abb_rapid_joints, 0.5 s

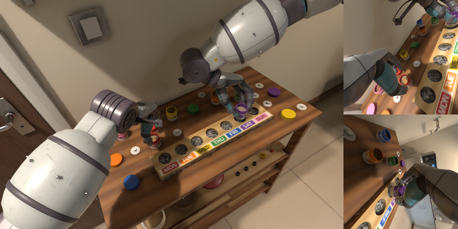R joints 150 19 -123 102 -67 112 -47, 612 -113 75, -57 -15 -81, 27 -96 -1, 34, tips 21 31 153, 29 86 155, 6 84 154. L joints 110 65 -70 122 74 -64 23, 684 206 75, 0 0 -100, -82 57 1, 56, tips 21 -19 153, 30 -96 155, 6 -96 154. Torso joints 281. Camera 245 283 609, 65 -23 -73, -45 -89 -11
T_ROB_R: MoveAbsJ [150.0,19.2,-122.8,101.5,-67.3,112.1,-47.4], vmax, fine, tool0;
T_ROB_R: g_MoveTo 34.0;
T_ROB_R: Set_thumb [21.2,30.9,152.9];
T_ROB_R: Set_index [29.5,86.3,154.5];
T_ROB_R: Set_middle [5.5,84.5,154.4];
T_ROB_L: MoveAbsJ [110.0,64.8,-69.8,122.0,73.5,-64.1,23.0], vmax, fine, tool0;
T_ROB_L: g_MoveTo 56.1;
T_ROB_L: Set_thumb [21.4,-19.5,152.8];
T_ROB_L: Set_index [29.7,-96.1,154.8];
T_ROB_L: Set_middle [6.0,-95.9,154.5];
Set_torso [281.5];

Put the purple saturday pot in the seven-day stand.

T_ROB_R: MoveAbsJ [150.3,15.4,-127.1,96.9,-62.7,113.5,-51.7], vmax, fine, tool0;
T_ROB_R: g_MoveTo 19.6;
T_ROB_R: Set_thumb [23.3,55.1,146.5];
T_ROB_R: Set_index [29.1,69.7,150.3];
T_ROB_R: Set_middle [6.1,77.3,152.1];
T_ROB_L: MoveAbsJ [109.9,64.8,-69.8,122.0,73.5,-64.0,23.0], vmax, fine, tool0;
T_ROB_L: g_MoveTo 56.2;
T_ROB_L: Set_thumb [21.3,-19.4,152.7];
T_ROB_L: Set_index [29.7,-96.0,154.9];
T_ROB_L: Set_middle [6.0,-95.8,154.5];
